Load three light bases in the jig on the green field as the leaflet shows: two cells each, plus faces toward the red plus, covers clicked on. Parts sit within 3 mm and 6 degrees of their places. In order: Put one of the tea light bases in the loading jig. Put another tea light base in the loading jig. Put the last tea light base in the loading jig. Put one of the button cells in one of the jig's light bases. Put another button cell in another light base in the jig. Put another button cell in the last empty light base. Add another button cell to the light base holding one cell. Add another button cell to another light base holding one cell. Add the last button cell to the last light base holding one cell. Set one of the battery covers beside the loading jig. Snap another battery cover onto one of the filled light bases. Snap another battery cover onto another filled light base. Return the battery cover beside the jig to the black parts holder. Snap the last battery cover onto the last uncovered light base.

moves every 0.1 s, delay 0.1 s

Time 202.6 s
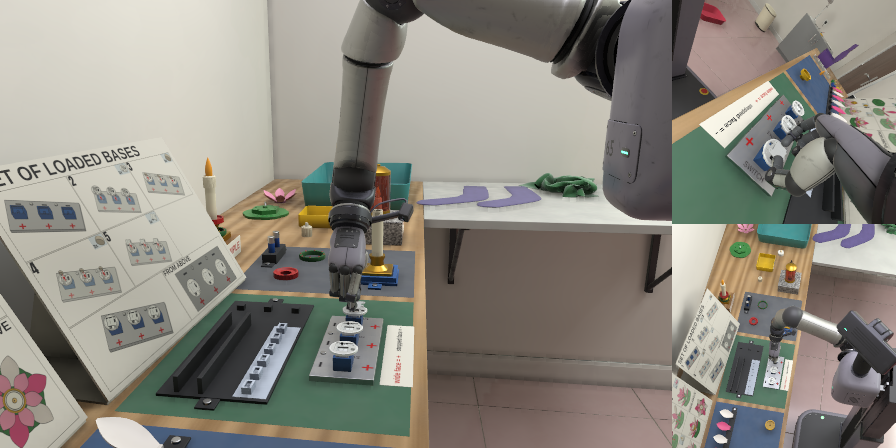C514 R506578433500600500484500401009t514524590i515554592m505537558r491534551e520470425

R500502499
hold
R500501499t500501500i500499500
Rt499500500i500499500
Rt500498500i500502500
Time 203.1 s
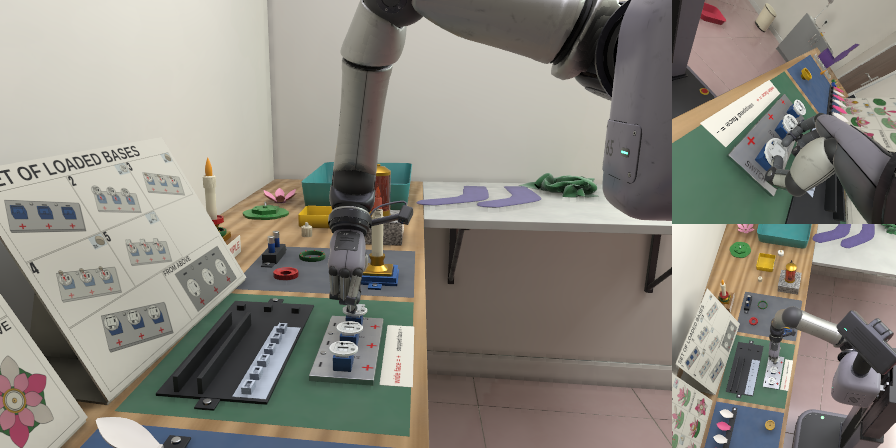C514 R506579433500600500484500401009t514524590i515554592m505537558r491534551e520471425

Rt500497500i500503500
Rt500498500m500500501
Rm500500502r500500502
Rm500500503r500499503
Rm500500503
Rr500500502
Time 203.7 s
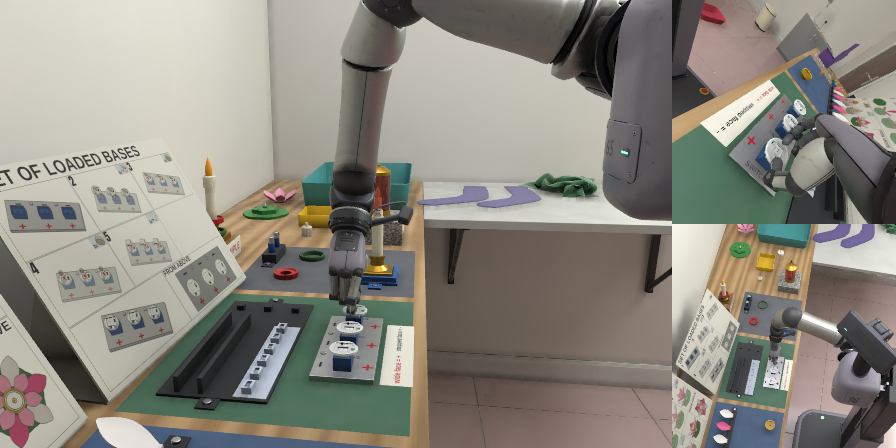C514 R506580433500600500484500401013t514522590i515557592m505537559r492534553e520471425

Rm500500502
Rr500500501
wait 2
R501497499
R501495499501501500500
R501494501502501500500
R501494502504500500500
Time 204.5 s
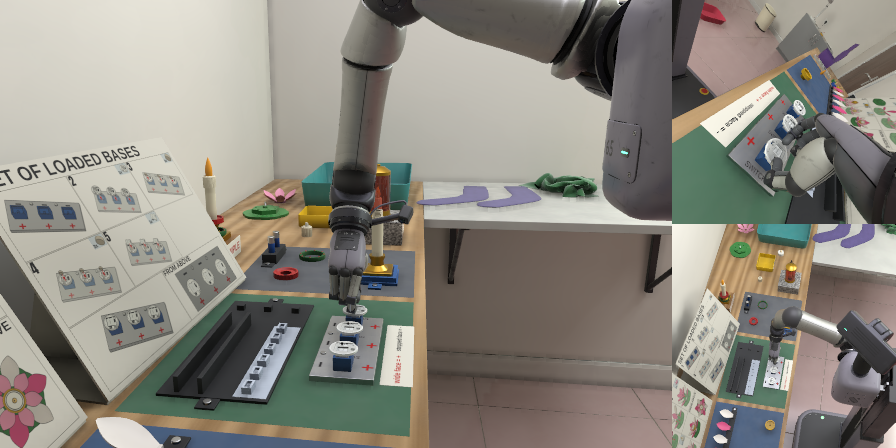C514 R506579433500600500484500401013t514522590i515557592m505537562r492534555e520470425

R501496505507500499500
R501497508510500498500
R502499510511500498500
R502500510511500498500
R502501507508500499500
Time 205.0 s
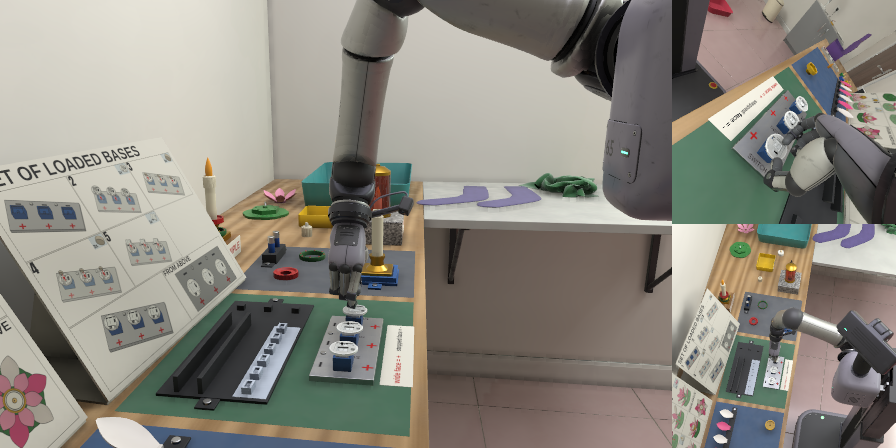C514 R507578436502599510484510402013t514522590i515557592m505537562r492534555e520468421

hold
R501502501502500500500
R501502500
R500503499
R500502499
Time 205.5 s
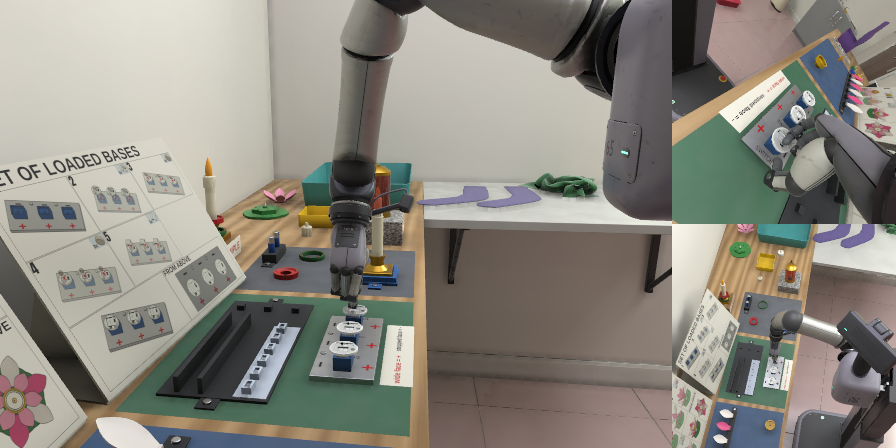C514 R507578439502599517484517403013t514522590i515557592m505537562r492534555e520468419

R500502499
R501503499
R501505499i499501500
R501506499
R500507500
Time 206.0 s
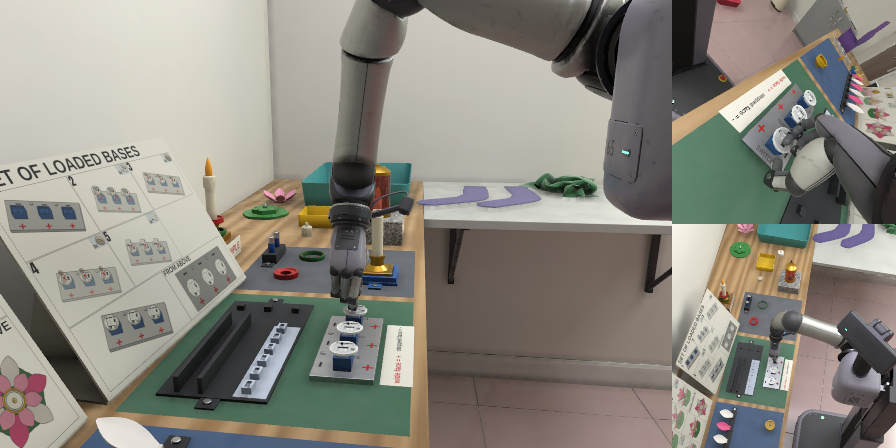C514 R507579438502599517484517403012t514522590i515556590m505537562r492534555e520469419

R500508500i499503503
R501508501
Ri498504504
R501507501i498505505
Ri498506506
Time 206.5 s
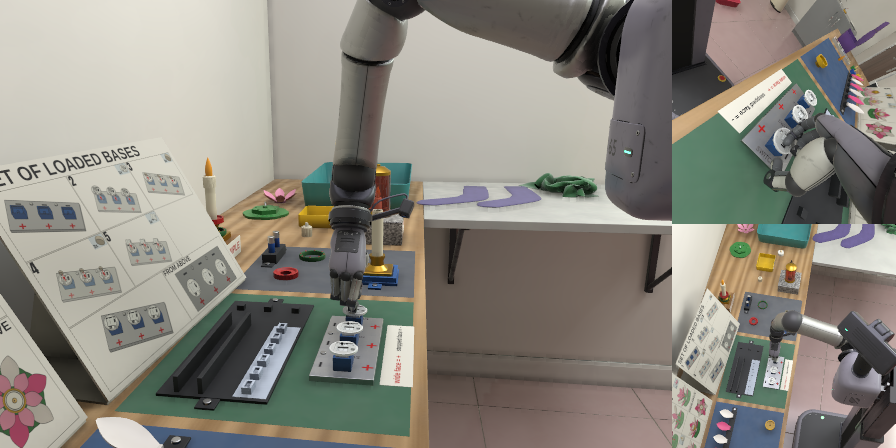C514 R507580438502599516484516403011t514522590i515554588m505537562r492534555e520470420

Ri498507506
Ri498508507
hold
Ri497509507
R501506502i497510507
R501503502i497511507
R501498502i497512507
R500492501i497512507
R500489500
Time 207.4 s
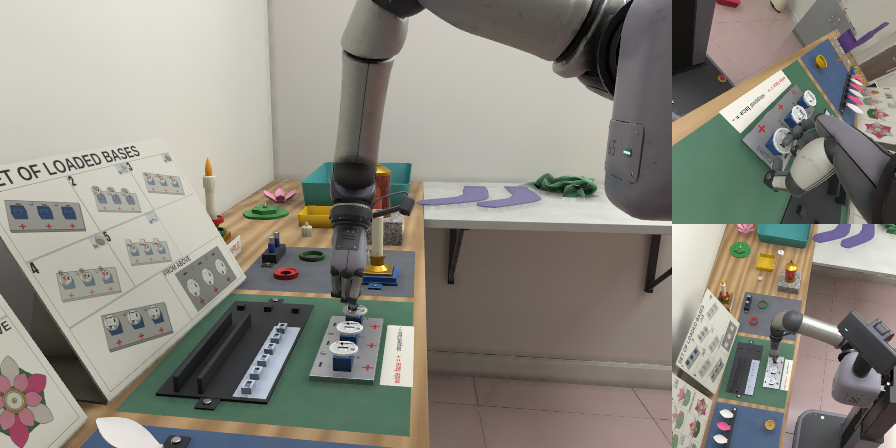C514 R507579439502599516484517403013t514522590i514558593m505537562r492534555e520469420

R500488499
R500490498i499501500
R501493499i501493496
R501496499i502492495
Ri501493496
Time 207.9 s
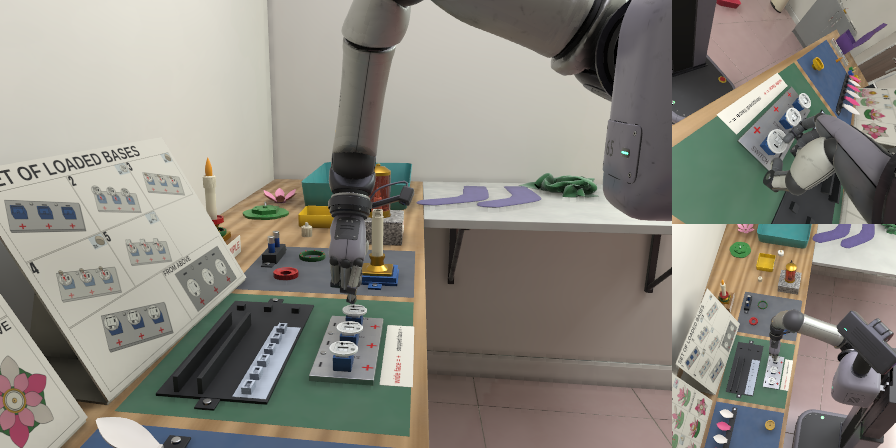C514 R507575439502598517484517403015t514522590i513562595m505537562r492534555e521466418

hold
hold
R500493498t499490500i499510499
R500486497500500501500t499484505i499518506
R501475494498499505500t499484506
R501467490497499509500
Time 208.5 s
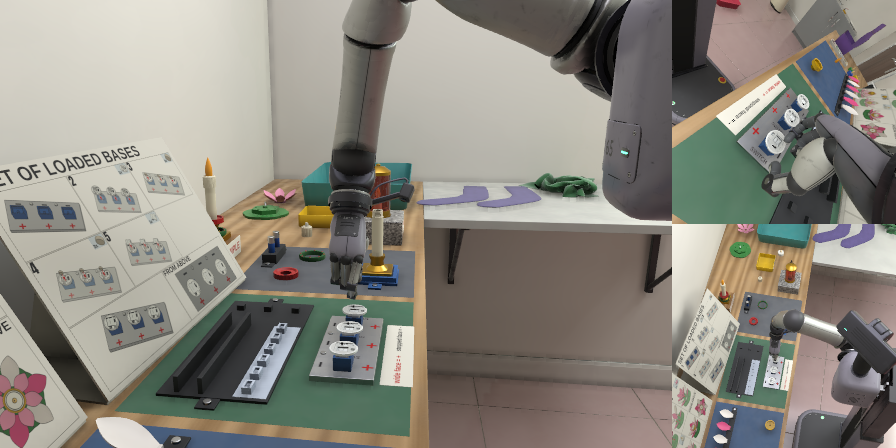C514 R507573438502599517484517403025t513514591i513566593m505537562r492534555e521464417

R501465486495498513500t500495503e520465504
R501467483494498515500t500497502
R501470481493498516500
R501473482493499516500
R501478485495499513500
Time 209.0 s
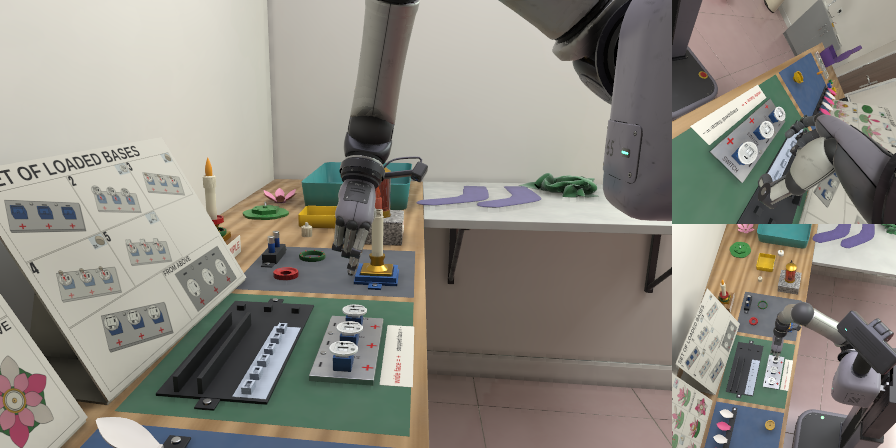C514 R507560433485598510484508402040t513503597i513575598m505537562r492534555e529451418

R501484490496500509500
R501491494498500505500
R500495496
R500498498499500501500
hold
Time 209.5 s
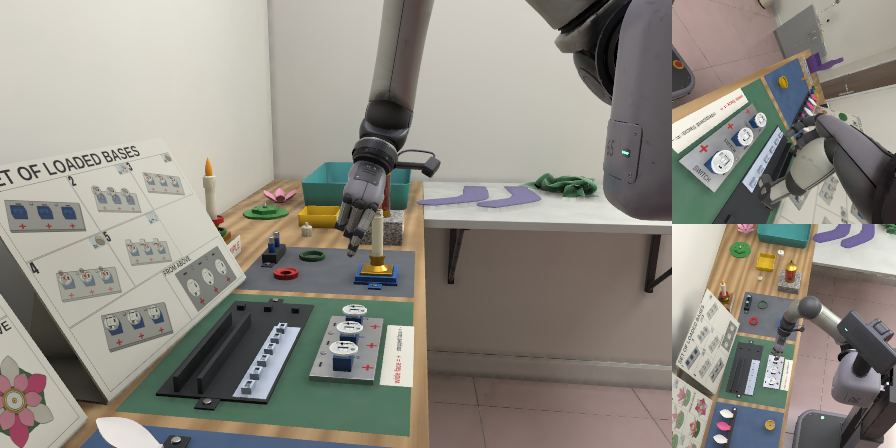C514 R506553429472596505484500401041t513503598i513575598m505537562r492534555e534445420

R500500499
hold
hold
hold
hold
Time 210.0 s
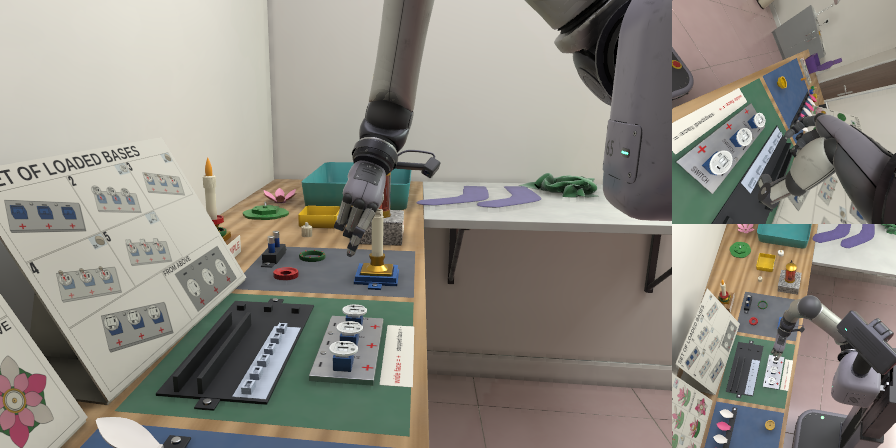C514 R506553429471596504484499401041t513503598i513575598m505537562r492534555e534445421

hold
hold
hold
hold
hold
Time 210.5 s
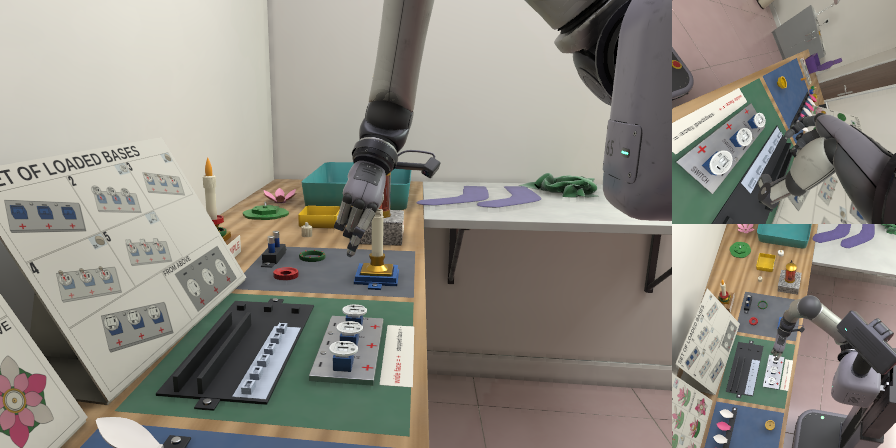C514 R506554429471596504484499401041t513503598i513575598m505537562r492534555e534445421

done
